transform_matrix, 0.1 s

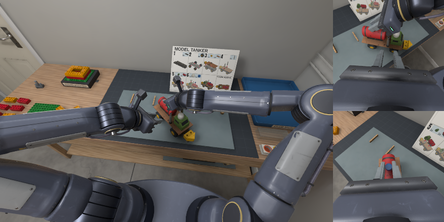R 517 64 979, 53 52 -66, 71 -71 1, 19. L 371 92 1025, 55 -44 -71, -63 -78 0, 27. Base. Camera 46 10 1502, 61 8 -79, 12 -99 0
right matrix: 0.468 0.705 0.532 0.517 0.472 -0.709 0.524 0.064 0.747 0.006 -0.665 0.979; gripper: 0.019
left matrix: 0.551 -0.627 0.551 0.371 -0.443 -0.779 -0.443 0.092 0.707 0.000 -0.707 1.025; gripper: 0.027
base: 0.000 0.000 0.000

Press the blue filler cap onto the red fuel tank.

right matrix: 0.472 0.705 0.530 0.517 0.473 -0.710 0.523 0.064 0.744 0.004 -0.668 0.970; gripper: 0.000
left matrix: 0.552 -0.627 0.550 0.371 -0.444 -0.779 -0.443 0.092 0.706 0.000 -0.708 1.025
